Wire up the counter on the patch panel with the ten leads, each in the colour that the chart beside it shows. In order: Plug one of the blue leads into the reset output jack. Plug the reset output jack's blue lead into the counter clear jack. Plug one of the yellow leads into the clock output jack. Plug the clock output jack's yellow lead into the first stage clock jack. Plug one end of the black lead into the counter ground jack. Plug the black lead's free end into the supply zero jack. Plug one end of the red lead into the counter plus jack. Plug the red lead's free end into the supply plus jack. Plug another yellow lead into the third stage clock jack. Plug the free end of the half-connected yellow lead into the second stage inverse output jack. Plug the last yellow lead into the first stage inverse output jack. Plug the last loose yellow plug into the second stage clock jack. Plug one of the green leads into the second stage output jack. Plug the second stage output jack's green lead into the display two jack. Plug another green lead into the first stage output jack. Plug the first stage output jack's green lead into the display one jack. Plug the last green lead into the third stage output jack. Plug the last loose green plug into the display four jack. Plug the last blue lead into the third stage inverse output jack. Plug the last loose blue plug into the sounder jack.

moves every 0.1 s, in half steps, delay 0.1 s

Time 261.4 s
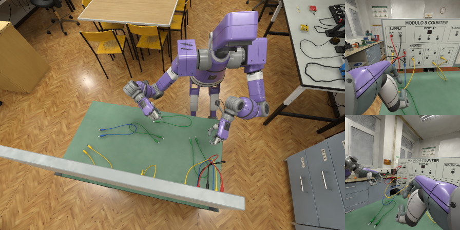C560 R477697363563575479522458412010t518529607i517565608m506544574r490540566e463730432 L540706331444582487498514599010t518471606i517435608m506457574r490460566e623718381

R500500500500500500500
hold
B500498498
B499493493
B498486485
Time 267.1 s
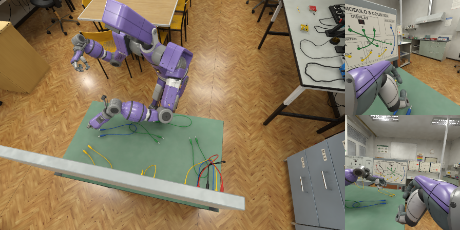C560 R346697453537575446464458417010t518529607i517565608m506544574r490540566e377730517 L371723365448582524559514579010t518471606i517435608m506457574r490460566e479719378

L478548426
L477550424
L476548427
L478550426
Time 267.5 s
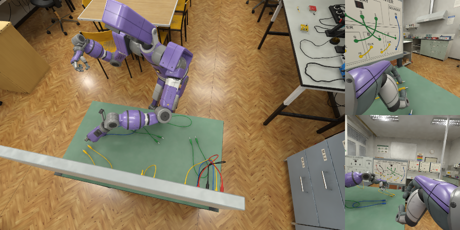C560 R346697453537575446464458417010t518529607i517565608m506544574r490540566e377730517 L366733349448582524559514579010t518471606i517435608m506457574r490460566e477717377

L478548429
L482540441
L486528455498500501500
L490516475
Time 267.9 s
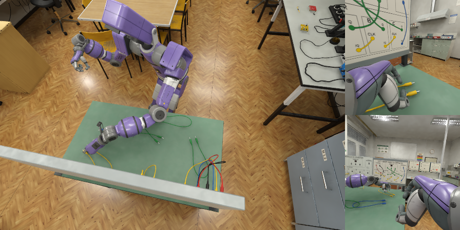C560 R346697453537575446464458417010t518529607i517565608m506544574r490540566e377730517 L362743335448582524559514579010t518471606i517435608m506457574r490460566e470713377

hold
L500500500
hold
L498502501
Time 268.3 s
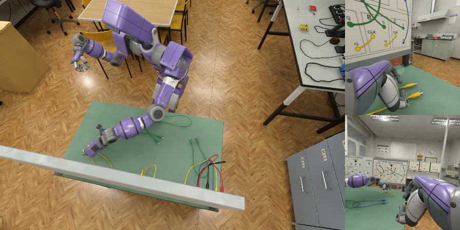C560 R346697453537575446464458417010t518529607i517565608m506544574r490540566e377730517 L362744333448582524559515579010t518471606i517435608m506457574r490460566e467711377

L484512512
L470520526
L467526529
L474530522500498500500
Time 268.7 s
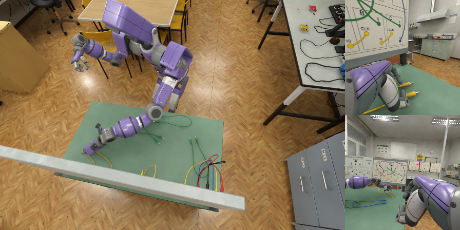C560 R346697453537575446464458417010t518529607i517565608m506544574r490540566e377730517 L357747337448582524559514579010t518471606i517435608m506457574r490460566e464711379

L484530512
L492524506
L497520502
L498516501t500498500i500503500
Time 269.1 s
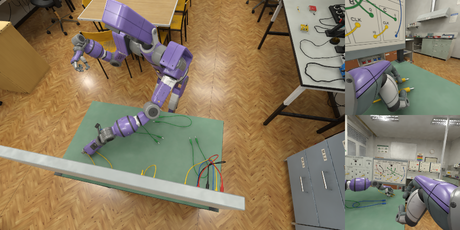C560 R346697453537575446464458417010t518529607i517565608m506544574r490540566e377730517 L354752339448582524559514580010t518471606i517435608m506457574r490460566e460712382

L500514500t500496500i501505500
L500510500t500496500i501505500
L500508500t500497500i501505500
Lt500498500i500505500
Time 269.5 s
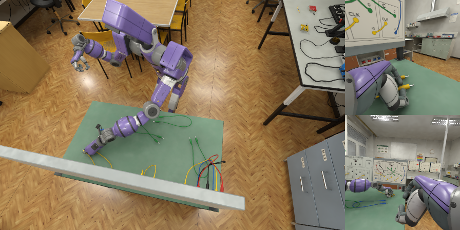C560 R346697453537575446464458417010t518529607i517565608m506544574r490540566e377730517 L354755339448582524559514580004t518467606i518440608m506457574r490460566e459712383

L500502500t500498500i500505500
L500504500t500498500i501505500
L500506500t500502500i500501499
Lt500496497i501506496m500500499r500500499
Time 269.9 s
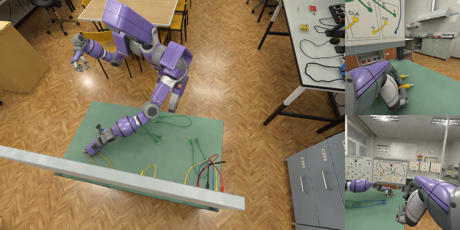C560 R346697453537575446464458417010t518529607i517565608m506544574r490540566e377730517 L354756339448582523558515580000t518466606i519444609m506457574r490460566e459712383

L500498500t501490494i502511493m500500497r500500497
L500488500t501486492i503514491
Lt501488494i502512493m500500497r500500497
L502494499t500491496i501510495m500500497r500500497
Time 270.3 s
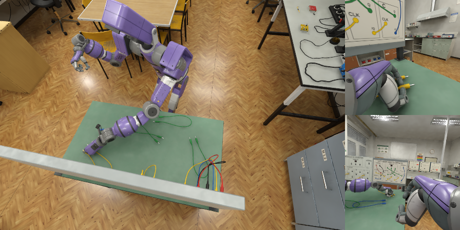C560 R346697453537575446464458417010t518529607i517565608m506544574r490540566e377730517 L354754339448582524559515580000t518465606i519444608m506457571r490460563e459712383

Lt500493497i501508496m500500497
Lm500500497r500500497
Lm500500497r500499497
L498486501t501490495i501510494m500500497
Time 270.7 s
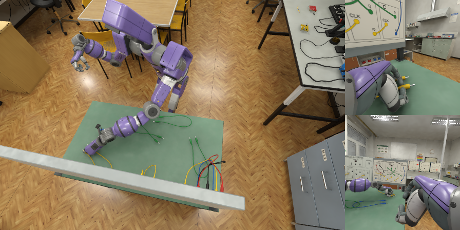C560 R346697453537575446464458417010t518529607i517565608m506544574r490540566e377730517 L354754339448582523559514580000t518466606i520444609m506457567r490460560e459712383

L498466501501502502500t501489494i501511493m500500497r500499498
L500438500t501488494i502512493r500499498e514486479
L500416500m500499498e515478473
L500396500r500499499
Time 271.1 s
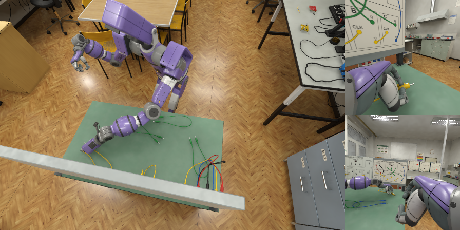C560 R346697453537575446464458417010t518529607i517565608m506544574r490540566e377730517 L354745339447581524559515579000t518465606i518444609m506457564r490458557e461711381

L500376500r500498499
L502364499m500499499
L502368499
L528390491499494498500
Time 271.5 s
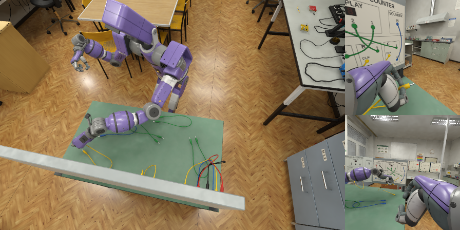C560 R346697453537575446464458417010t518529607i517565608m506544574r490540566e377730517 L354715339447581524559515579001t518465606i518444609m506455563r490456555e462700374

L570430479498484497500e554490465
L607464468495472496500t501487493i503513491
L623484465495462496500t501484491i503515489
L628496469494454495500t502482490i504517488
